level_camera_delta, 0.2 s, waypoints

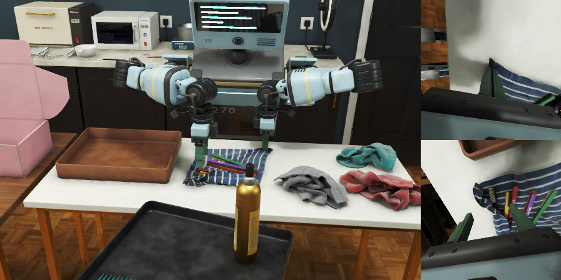R -21 584 1114, 1 100 -1, 13 1 99, 77. L 202 658 1338, 0 100 0, -11 0 -99, 2. Base. Camera 1477, 0 43 90, 100 -1 0

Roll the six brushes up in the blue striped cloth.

R499502500500500500497 L500500500500500500502
